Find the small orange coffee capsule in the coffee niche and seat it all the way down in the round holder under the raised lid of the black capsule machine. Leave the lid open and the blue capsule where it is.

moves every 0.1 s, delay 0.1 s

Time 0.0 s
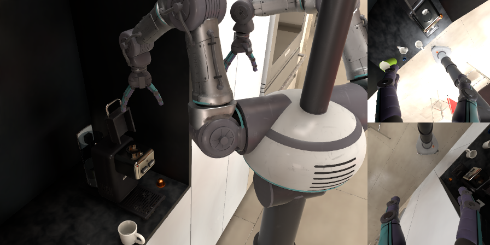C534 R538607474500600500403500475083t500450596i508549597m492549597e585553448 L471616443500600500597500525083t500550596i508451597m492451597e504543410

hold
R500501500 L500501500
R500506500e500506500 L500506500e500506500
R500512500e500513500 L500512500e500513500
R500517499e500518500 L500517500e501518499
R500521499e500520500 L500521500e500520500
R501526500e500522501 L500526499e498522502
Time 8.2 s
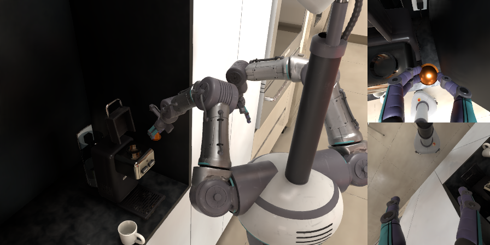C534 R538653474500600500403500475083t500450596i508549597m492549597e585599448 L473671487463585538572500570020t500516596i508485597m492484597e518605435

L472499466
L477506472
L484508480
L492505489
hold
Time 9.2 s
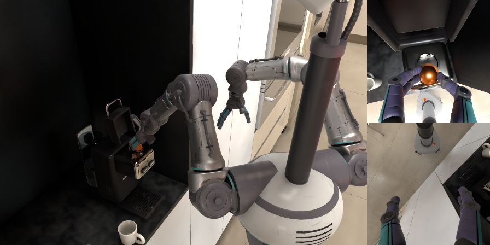C534 R538652474500600500403500475083t500450596i508549597m492549597e585598448 L461671473463585538572500570020t500516596i508485597m492484597e505597426

L496500503
L496500503
L496500503
L496500503
L496501503
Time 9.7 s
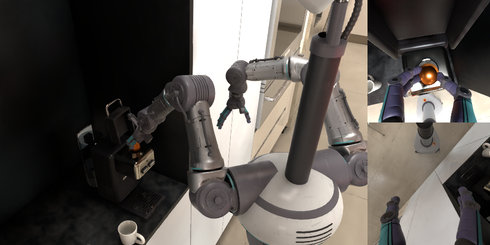C534 R538652474500600500403500475083t500450596i508549597m492549597e585598448 L459671475463585538572500570020t500516596i508485597m492484597e503598427

L496502503
L497503502
L499504501
L500504501
L500505500
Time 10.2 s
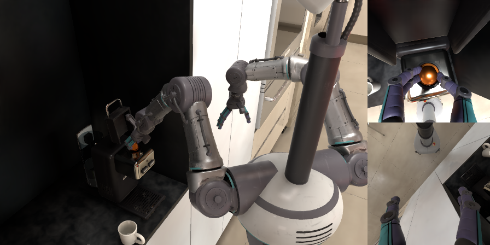C534 R538652474500600500403500475083t500450596i508549597m492549597e585598448 L457673476463585538572500570020t500516596i508485597m492484597e502600428

L500505500
L500505500
L500505500
L500505499
L500505499
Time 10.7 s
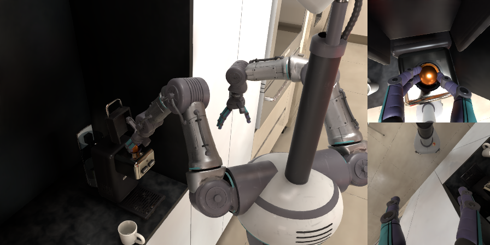C534 R538652474500600500403500475083t500450596i508549597m492549597e585598448 L457676476463585538572500570020t500516596i508485597m492484597e500601430

L500505499
L500500500
L500499499m500507498
hold
hold
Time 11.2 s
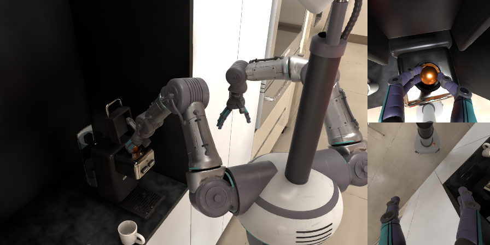C534 R538653475500600500403500475083t500450596i508549597m492549597e585598448 L457676476463585538572500570020t500517596i508485597m492485596e500602430

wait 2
L500499499t500490497i500507498m500507498
Lt500496499i500503499m500503499
L500498500t500501500i500499500m500499500
L501497500
L502493498i500499500m500499500
L504488495t500501500i500499500m500499500
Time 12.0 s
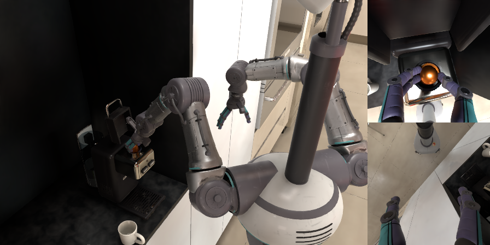C534 R538652474500600500403500475083t500450596i508549597m492549597e585598448 L458675476463585538572500570024t500518596i508484597m492483597e500601429

L512481488498501498500t500502500i500498500m500498500
L520476480496501496500t500506500i500493500m500494500
L524478475494500494500t500509500i500490500m500491500
L525483474492500492500t500511500i500488500m500488500
L521488479492500492500t500512500i500488500m500487500
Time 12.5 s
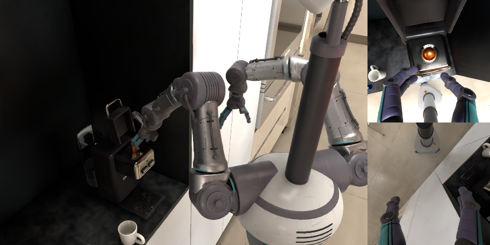C534 R538652474500600500403500475083t500450596i508549597m492549597e585598448 L466665466469590532572500569037t500525596i508477597m492477597e508593421

L516492484493500493500t500512500i500488500m500487500
L509496491i500490500
Lm500494500
hold
hold
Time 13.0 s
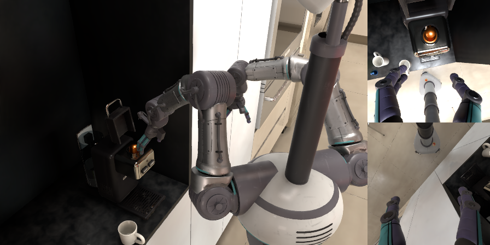C534 R538652474500600500403500475083t500450596i508549597m492549597e585598448 L472663461476594525572500569065t500538596i508462597m492462597e513590416

hold
hold
hold
hold
hold
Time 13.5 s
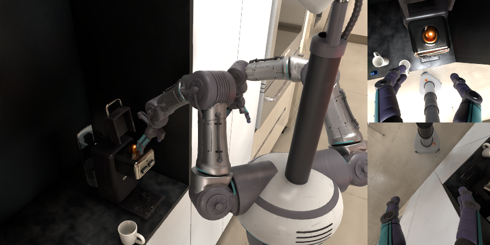C534 R538652474500600500403500475083t500450596i508549597m492549597e585598448 L472663461476594525572500569066t500539596i508462597m492462597e513590416

hold
hold
hold
hold
hold
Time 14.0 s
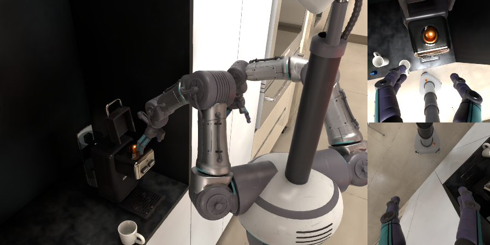C534 R538652474500600500403500475083t500450596i508549597m492549597e585598448 L472663461476594525572500569066t500539596i508462597m492462597e513590416

done
